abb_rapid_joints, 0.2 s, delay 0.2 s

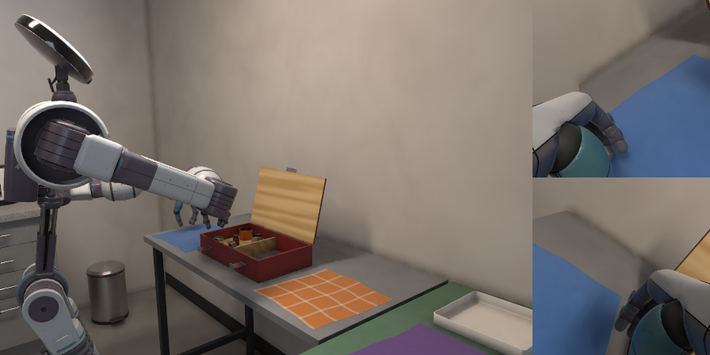R joints 73 1 -88 88 29 -83 79, 617 293 937, -1 0 -100, 99 15 -1, 38, tips 22 29 153, 30 87 155, 6 88 155. L joints 1 56 4 104 46 -58 19, 570 551 891, 0 -3 -100, -99 -12 0, 38, tips 22 -29 153, 30 -87 155, 5 -87 154. Torso joints 561. Base. Camera -75 -1516 1493, 46 87 -18, 88 -47 -3
T_ROB_R: MoveAbsJ [73.3,1.1,-87.6,87.9,28.7,-82.8,79.4], vmax, fine, tool0;
T_ROB_R: g_MoveTo 37.7;
T_ROB_R: Set_thumb [21.7,29.2,153.3];
T_ROB_R: Set_index [29.6,87.1,154.9];
T_ROB_R: Set_middle [5.9,87.5,154.9];
T_ROB_L: MoveAbsJ [1.3,55.6,4.0,104.2,46.2,-58.3,19.4], vmax, fine, tool0;
T_ROB_L: g_MoveTo 38.4;
T_ROB_L: Set_thumb [21.6,-28.6,153.4];
T_ROB_L: Set_index [29.9,-87.4,154.6];
T_ROB_L: Set_middle [5.4,-87.5,154.3];
Set_torso [560.8];
Set_base [0.0,0.0,0.0];

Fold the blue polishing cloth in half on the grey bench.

T_ROB_R: MoveAbsJ [70.6,-1.5,-89.3,82.7,25.6,-79.4,79.3], vmax, fine, tool0;
T_ROB_R: g_MoveTo 37.5;
T_ROB_R: Set_thumb [21.7,29.4,152.9];
T_ROB_R: Set_index [29.5,86.4,154.7];
T_ROB_R: Set_middle [6.0,88.0,154.4];
T_ROB_L: MoveAbsJ [2.9,55.0,2.6,101.3,43.4,-57.5,19.3], vmax, fine, tool0;
T_ROB_L: g_MoveTo 38.9;
T_ROB_L: Set_thumb [21.7,-28.7,153.4];
Set_base [0.1,0.1,0.0];
